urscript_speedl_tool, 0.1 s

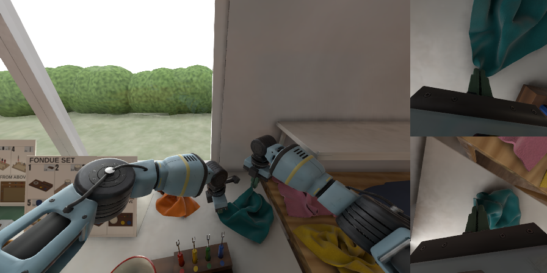R 221 484 437, 0 100 0, 66 0 -75, 2. L 63 548 362, 14 99 2, 16 -1 -99, 2. Base. Head 0 29. Camera 577, 0 48 88, 100 0 0

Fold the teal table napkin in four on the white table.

speedl(in_tool([0.006, 0.026, -0.030, 0.01, 0.00, 0.67]), a=5) # right
rq_move(255) # right
speedl(in_tool([-0.011, -0.017, -0.086, -0.03, -0.01, 0.28]), a=5) # left
rq_move(255) # left
set_base([0.000, 0.000, 0.00])
set_head([0.00, 0.00])
